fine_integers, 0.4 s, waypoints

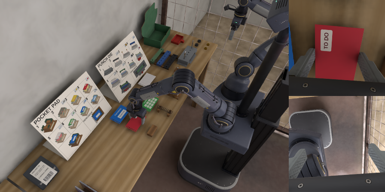R 201 -325 353, 0 0 -100, 0 -100 0, 110. L 507 353 32, 0 0 -100, -100 0 0, 76. Base. Camera 76 1013 1196, 32 -56 -77, -87 -50 0
20090,-32498,35316,31414,-4,-36,11000,50679,35342,3159,22160,-22264,50,7571,0,0,0

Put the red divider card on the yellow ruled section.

20092,-32481,35322,31424,-3,-44,11000,50448,34312,8376,22163,-22265,54,7470,-13,13,0
